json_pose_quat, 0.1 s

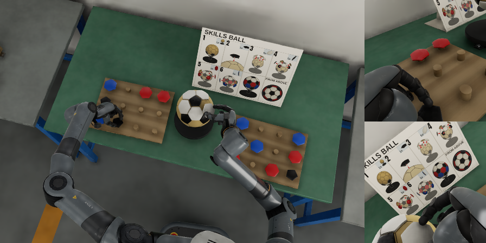R 602 17 1032, 39 76 -52, 63 -63 -45, 20, tips 16 22 123, 26 72 125, 6 45 63, -14 43 56. L 581 420 829, -20 -35 -92, -93 36 7, 12, tips 17 -27 123, 25 -65 125, 6 -45 64, -14 -42 56. Base. Camera 103 66 2334, 32 4 -95, 13 -99 0
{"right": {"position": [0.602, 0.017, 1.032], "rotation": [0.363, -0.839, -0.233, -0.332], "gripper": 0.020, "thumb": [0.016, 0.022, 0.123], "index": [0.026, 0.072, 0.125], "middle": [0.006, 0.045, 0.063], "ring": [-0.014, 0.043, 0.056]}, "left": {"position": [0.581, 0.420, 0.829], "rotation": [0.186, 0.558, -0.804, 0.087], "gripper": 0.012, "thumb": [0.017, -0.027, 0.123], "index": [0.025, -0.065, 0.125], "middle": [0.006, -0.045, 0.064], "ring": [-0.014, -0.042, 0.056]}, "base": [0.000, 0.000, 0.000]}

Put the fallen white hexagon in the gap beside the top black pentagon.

{"right": {"rotation": [0.362, -0.839, -0.234, -0.333], "gripper": 0.005, "thumb": [0.017, 0.028, 0.122], "index": [0.026, 0.066, 0.124], "middle": [0.006, 0.045, 0.064], "ring": [-0.013, 0.042, 0.057]}, "left": {"gripper": 0.000, "thumb": [0.018, -0.036, 0.121], "index": [0.024, -0.058, 0.123], "ring": [-0.013, -0.042, 0.057]}}
